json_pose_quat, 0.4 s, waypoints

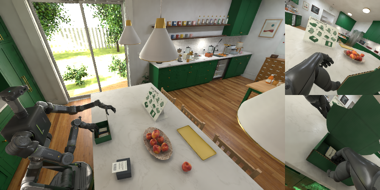R 443 17 54, 14 0 -99, 99 0 14, 21, tips 15 29 124, 21 65 125, 4 63 126, -12 66 121, -27 67 109. L 653 149 132, 16 -87 -46, -99 -13 -10, 63, tips 15 -8 124, 21 -86 125, 4 -85 126, -12 -86 122, -27 -89 109. Base. Camera 613 -997 1042, 30 80 -53, 93 -36 -1
{"right": {"position": [0.443, 0.017, 0.054], "rotation": [0.050, 0.707, 0.704, 0.046], "gripper": 0.021, "thumb": [0.015, 0.029, 0.124], "index": [0.021, 0.065, 0.125], "middle": [0.004, 0.063, 0.126], "ring": [-0.012, 0.066, 0.121], "little": [-0.027, 0.067, 0.109]}, "left": {"position": [0.653, 0.149, 0.132], "rotation": [0.311, 0.626, -0.582, 0.417], "gripper": 0.063, "thumb": [0.015, -0.008, 0.124], "index": [0.021, -0.086, 0.125], "middle": [0.004, -0.085, 0.126], "ring": [-0.012, -0.086, 0.122], "little": [-0.027, -0.089, 0.109]}, "base": [0.000, 0.000, 0.000]}

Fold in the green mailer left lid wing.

{"right": {"rotation": [0.049, 0.708, 0.703, 0.049], "gripper": 0.008, "thumb": [0.015, 0.035, 0.124], "index": [0.021, 0.059, 0.125], "middle": [0.004, 0.055, 0.125], "ring": [-0.012, 0.060, 0.121], "little": [-0.027, 0.061, 0.109]}, "left": {"thumb": [0.015, -0.007, 0.124], "middle": [0.004, -0.085, 0.125]}}
